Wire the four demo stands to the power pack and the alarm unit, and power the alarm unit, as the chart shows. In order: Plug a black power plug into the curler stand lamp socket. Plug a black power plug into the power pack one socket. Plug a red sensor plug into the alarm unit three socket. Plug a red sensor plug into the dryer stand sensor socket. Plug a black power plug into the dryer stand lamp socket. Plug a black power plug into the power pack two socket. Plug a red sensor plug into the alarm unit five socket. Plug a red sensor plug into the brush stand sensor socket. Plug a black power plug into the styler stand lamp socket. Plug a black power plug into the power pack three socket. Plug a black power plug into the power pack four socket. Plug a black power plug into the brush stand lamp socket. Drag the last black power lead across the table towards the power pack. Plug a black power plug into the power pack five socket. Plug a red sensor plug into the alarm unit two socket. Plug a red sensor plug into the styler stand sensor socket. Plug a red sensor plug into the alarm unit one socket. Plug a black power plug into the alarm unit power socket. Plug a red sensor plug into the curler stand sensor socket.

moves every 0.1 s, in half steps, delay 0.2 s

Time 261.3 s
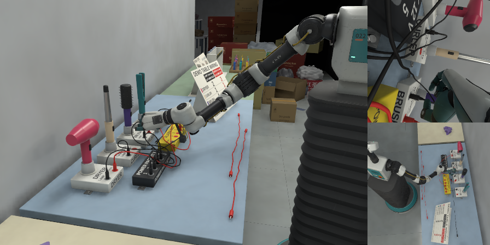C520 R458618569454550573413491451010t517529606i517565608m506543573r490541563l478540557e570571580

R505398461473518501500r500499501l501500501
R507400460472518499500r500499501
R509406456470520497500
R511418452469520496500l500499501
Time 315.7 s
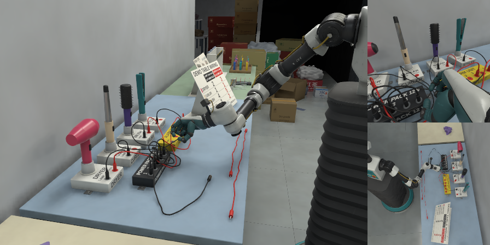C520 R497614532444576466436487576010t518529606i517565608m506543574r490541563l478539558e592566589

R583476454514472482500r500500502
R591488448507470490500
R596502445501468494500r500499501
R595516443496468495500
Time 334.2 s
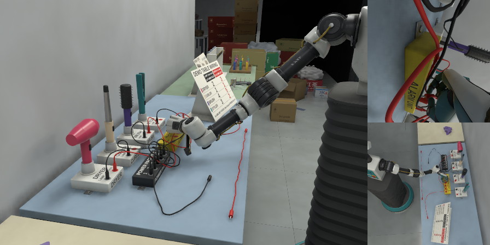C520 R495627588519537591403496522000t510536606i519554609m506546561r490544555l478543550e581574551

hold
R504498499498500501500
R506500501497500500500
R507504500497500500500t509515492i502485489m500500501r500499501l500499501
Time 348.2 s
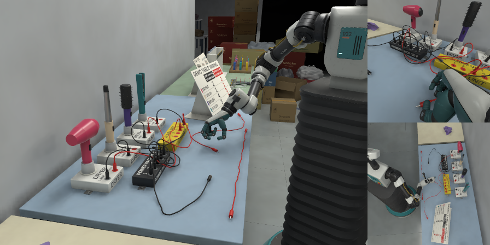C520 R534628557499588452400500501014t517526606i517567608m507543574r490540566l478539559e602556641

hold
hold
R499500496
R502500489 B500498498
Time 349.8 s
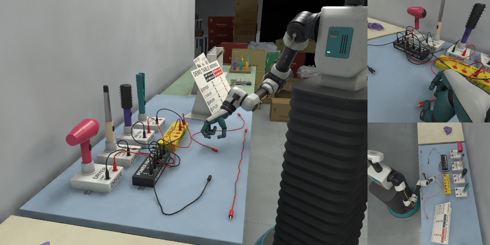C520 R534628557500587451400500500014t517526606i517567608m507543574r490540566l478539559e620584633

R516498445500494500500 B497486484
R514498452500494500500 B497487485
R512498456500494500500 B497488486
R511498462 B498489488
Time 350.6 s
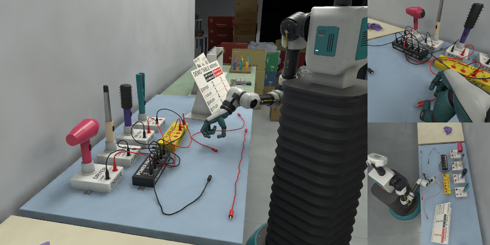C520 R534628558499587451400500501014t517526606i517567608m507543574r490540566l478539559e628594622

R501496494
hold
hold
hold
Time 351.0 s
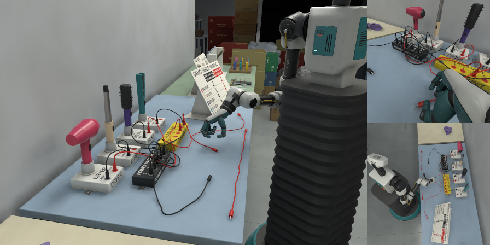C520 R534628558499587451400500501014t517526606i517567608m507543574r490540566l478539559e629595620

R499476498500490500500
R499458498500478500500
R500464497500468500500
R501490494500464500500
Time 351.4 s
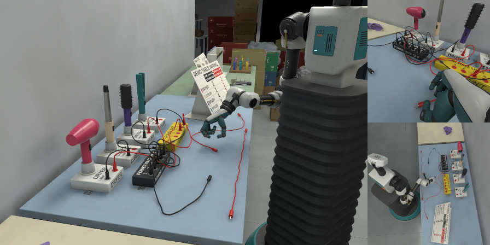C520 R533625558501587451400500497014t517526606i517567608m507543574r490540566l478539559e625594624

R499512496500464500500
R499526496502464499500
R498534497502464499500
R496538495500464500500
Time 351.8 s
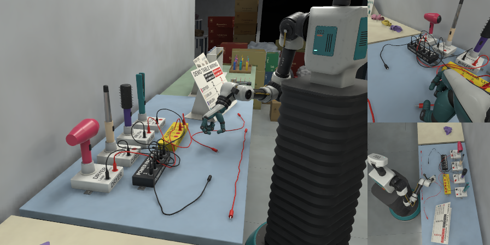C520 R534625557514587453404500472014t517526606i517567608m507543574r490540566l478539559e616591633

R498540497500464500500
R498540497500466500500
R499536498500478500500
R502530499
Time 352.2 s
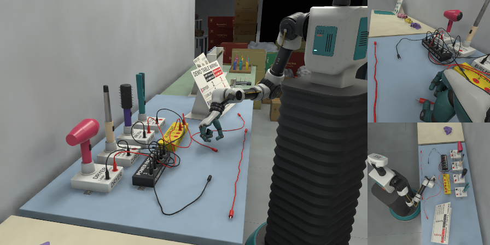C520 R534632557524588458413500450014t517526606i517567608m507543574r490540566l478539559e610589634

R503516498500498500500
hold
hold
hold
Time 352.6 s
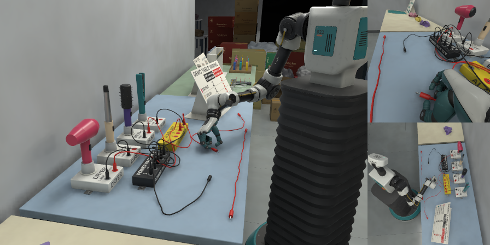C520 R534639557528587461419500442014t517526606i517567608m507543574r490540566l478539559e607589633

hold
R499506496
R500516493
R501516494
R502512499500502500500
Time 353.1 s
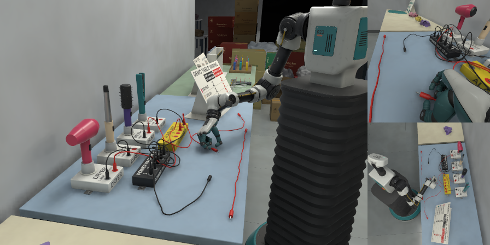C520 R534640557528587461419500442014t517526606i517567608m507543574r490540566l478539559e607590632

R500506500
hold
R502502499500500500500
Rt499505500i500495500
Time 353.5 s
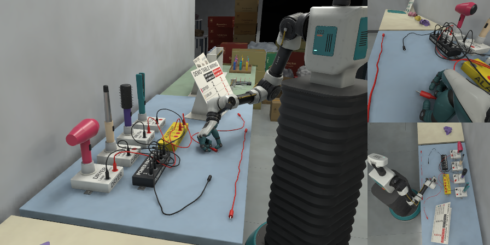C520 R534642557528587460418500442014t518526606i517567607m507543574r490540566l478539559e608590631

Rt500505500
hold
Ri501495500
hold
Rt499502500i500496500
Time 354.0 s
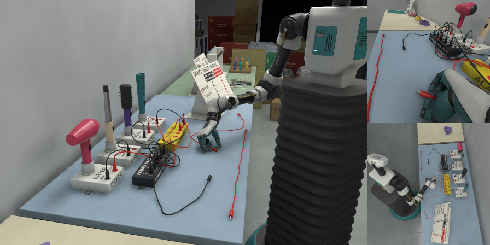C520 R533642557528587460418500442008t518530606i518563607m507543574r490540566l478539559e608590631

Rt499503500i500496500
Ri500496501
Ri500498501
Rt500501499i500499499r500500499
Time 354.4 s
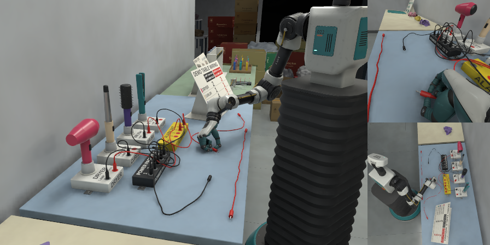C520 R534642557528587460418500442003t518533606i518558607m507543574r490540566l478539559e608590631

Rt500504498i501497497m500500497r500500497l501501498
Rt500506497i501495496
Rm500500497r500500497l501501497
Rt500506498i501494498m500500497r500500497
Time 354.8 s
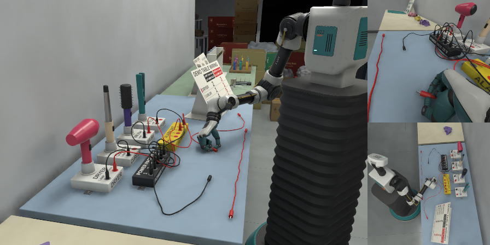C520 R534642557528587460418500442002t518534606i519557607m507543573r490541565l479539559e608590631

Rm500500497r500500497l500500498
Rm500500497r500500497l500500498
Rm500500497r500500497l500500498
hold
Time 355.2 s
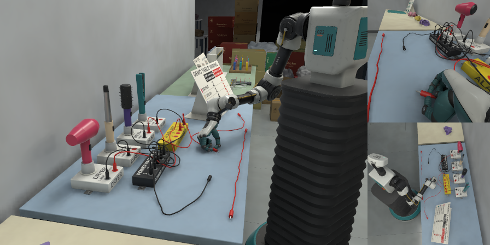C520 R534642557528587460418500442000t518535606i519556607m507543568r490540561l479540555e608590631

R500494500t501510495i502491495m500500497r500501497l500501498
R499482498t501514493i502487493m500501498l500501498
R496466498501502502500t501512494i502488494m500501498l500501498
R494450499505502504500t501509496i500491496m500501498r500501498l500501498
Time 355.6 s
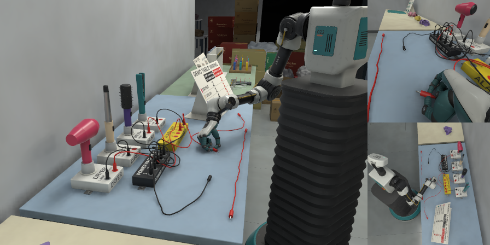C520 R534642557528587460418500442000t518535606i519556607m507543565r490541559l478540553e608590631

R491432502513502508500t501507497i500493497
R487412502523504510500t501508496i501493496r499501499
R480400503529506515500t501509495i502491495r499501500
R476398505532506516500t501511494i502490494
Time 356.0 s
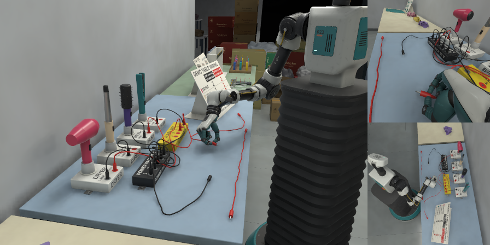C520 R532633557525590464418500443001t518535606i519556608m507545563r490542556l478542551e607589633

R472402509535506516500t501512493i502489493r500501500
R470408510535506516500t502514493i502487492
R468414511535506516500t502516491i500486490
R467418513535506516500
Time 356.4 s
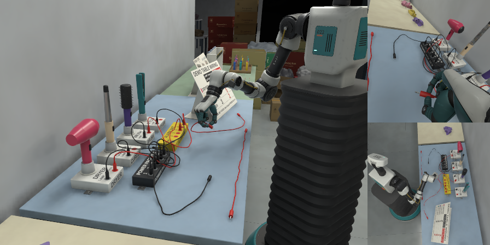C520 R527613560513598483415503448001t518534606i521556608m507545563r490543556l478542551e602591626

R464422515536506518500i503485491
R463428518536506518500
R461434522535506516500
R457438525535506516500
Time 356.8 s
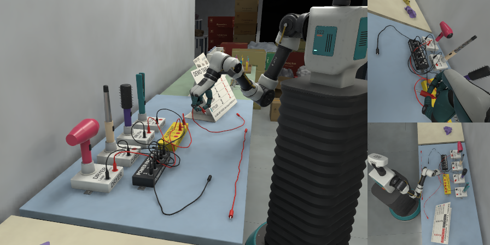C520 R519596564501600507412504453000t518535606i519556608m507545563r490543556l478542551e594592608

R453448531535506516500
R447456535536506518500
R443474541536506518500
R443496544536506518500
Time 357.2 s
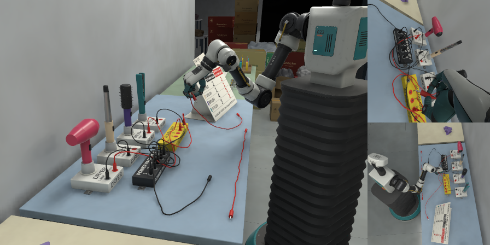C520 R508583572489594534409504459000t518535606i519556608m507545563r490543556l478542551e584588593

R450526543536506518500
R460552540536506518500
R471574532535506519500
R483586523535504519500
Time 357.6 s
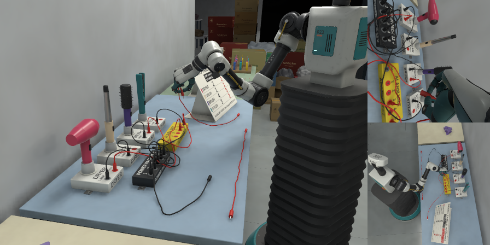C520 R497583580482582554407503464000t518535606i519556608m507545563r490543556l478542551e583587594

R494596515533504517500
R503606510533506517500
R508602504530506517500
R510594500526504515500
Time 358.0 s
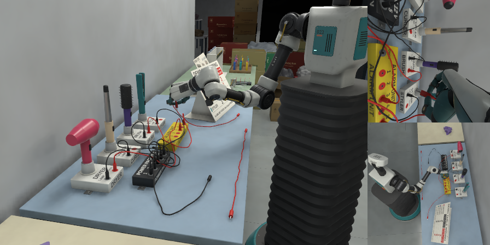C520 R492602587475561575405500469000t518535606i519556608m507545563r490543556l478542551e594592595

R509574498517502510500t502514493i503486491
R506548498509500506500t502512494i502488492
R504526499t502514493i503487492
Rt501509495i502491494
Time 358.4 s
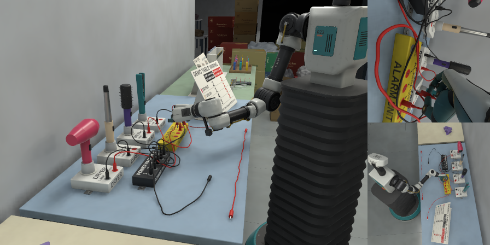C520 R493619588473546585404497472000t518535606i518556608m507545563r490543556l478542551e598593594

Rt501507497i501492496
R502496499
hold
Rt501508496i502492495
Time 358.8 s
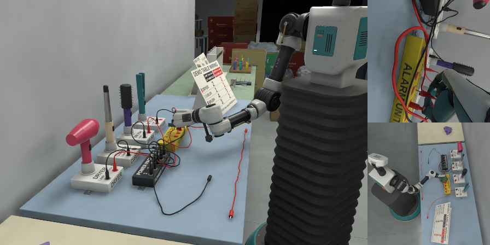C520 R494622588473545585404496471000t518535606i518556608m507545563r490543556l478542551e598593594

R503502500
R504506502
R504508502
R503506500
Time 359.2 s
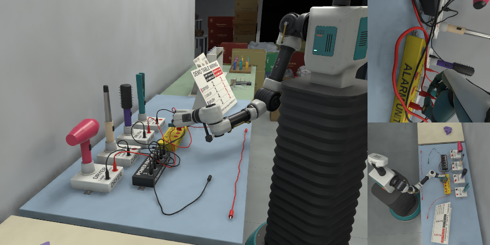C520 R494623588473545585404496471001t518535606i519556609m507545563r490543556l478542551e598593594

R503504500
R503504500
R503504500t501510495i501490493
Rt502512494i502488492
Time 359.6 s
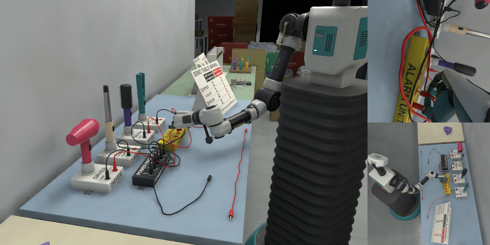C520 R494624588473545585404496471001t518535606i519556609m507545563r490543556l478542551e598593594

Rt502513493i502487492
Rt502515492i503486491
Rt503517491i504484489
R503502500i502483488
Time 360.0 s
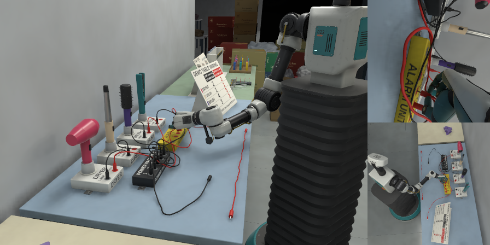C520 R494625588472545585404496471000t518535606i520556608m507545563r490543556l478542551e598593594

Rt503517490
hold
hold
hold
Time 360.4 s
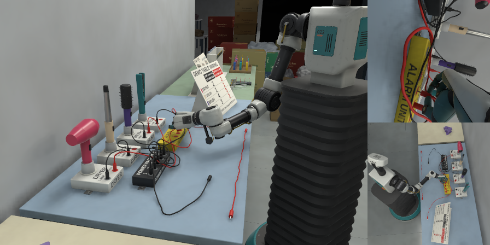C520 R494625588473545585404496471000t518535606i519556608m507545563r490543556l478542551e598593594

R503504498506500501500
R505508496510500503500t504523486i505479484
R505512494510500503500t504524484i505478482
R504514495510500503500t504525484i505477482
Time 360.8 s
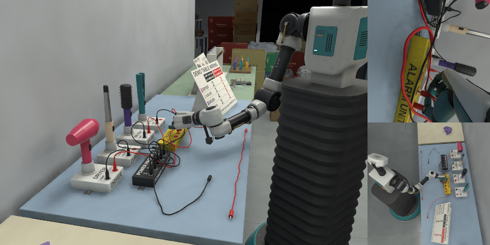C520 R494625588472544585404496471000t518535606i519556608m507545563r490543556l478542551e598593594

R505518496
R504520499504500499500
R506522501
R506524501502500499500
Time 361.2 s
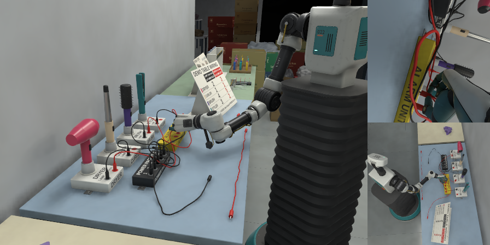C520 R494626587471538588404495471000t517536606i518556609m507545563r490543556l478542551e597593592

Rt505525483i506476481
R506516501
hold
hold
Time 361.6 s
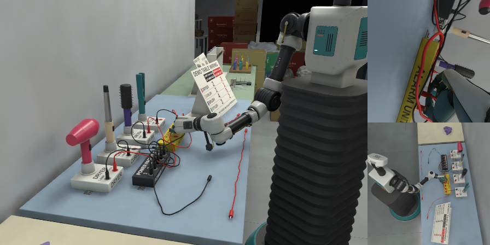C520 R494628587471537588405495471000t515536606i518556609m507545563r490543556l478542551e597593592

R503506500
R504498499t506524483
Rt505518488i504482486m500500503r500499502l500499501
R503498498t503505496i501496494m500499506r500499504l501498505
R505498496t502495499i499507498m499499510r500497507l501499506
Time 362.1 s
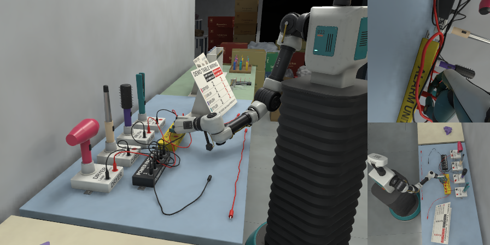C520 R494628587471538588405496471000t515536606i518556609m507545563r490543556l478542551e598593592

R507496492t502493500i499508499m499499508r500498507l501498507
R508488487t502492501i499508500r500499505
R508476484t500496501i499504500m500500502
R513464480493500498500i500501500r500500502l500500501
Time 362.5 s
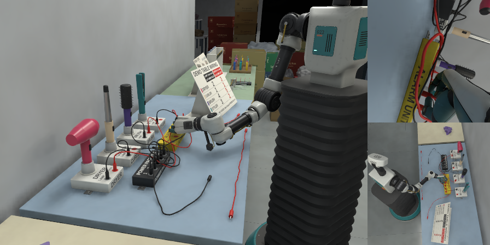C520 R495627586471537588404496471007t517531606i518563607m506543573r490540564l479539558e598593591

R517452477484502495500i500499500
R522438476474504492500t500501500
R525432481467504490500
R529430485464504489500
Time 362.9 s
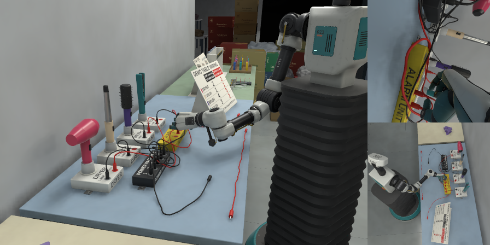C520 R497621583472543586404496471011t517529606i518565607m506543574r490540566l479539559e600594590

R531430494464506489500t500497500i500503500
R534426505468508491500
R536422518472510493500
R541420534482510496500
